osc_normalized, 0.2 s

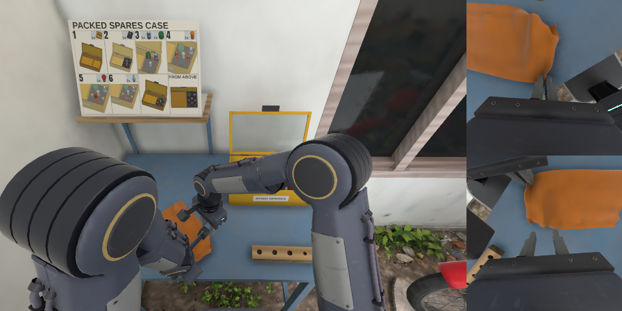R 395 84 80, -4 9 -99, 68 73 4, 34. L 293 144 23, 24 6 -97, -67 -71 -21, 5. Base. Head 0 41. Camera 57 0 697, 75 0 -66, 0 -100 0

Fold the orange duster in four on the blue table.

[0.050, 0.023, 0.048, -0.001, 0.016, 0.001, 0.39, -0.003, -0.001, 0.007, 0.059, -0.023, 0.002, 0.93, 0.000, 0.000, 0.000, 0.000, 0.000]
